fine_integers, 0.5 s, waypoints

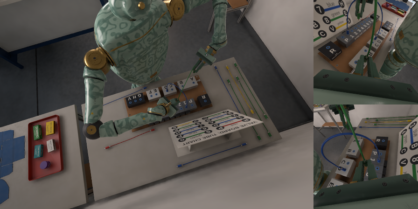R 397 -24 970, -4 79 -61, 100 4 -1, 12. L 322 209 973, 2 -79 -61, -100 -3 1, 12. Base. Camera 591 -269 1801, -29 16 -94, 65 76 -7
39652,-2403,97021,-16352,-16944,-7966,1163,32184,20943,97272,17045,-16443,8363,1164,0,0,0

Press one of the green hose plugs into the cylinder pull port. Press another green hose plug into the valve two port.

39816,-2190,91844,-16390,-16943,-8009,0,31300,21468,92118,17157,-16392,8350,0,-9,8,14
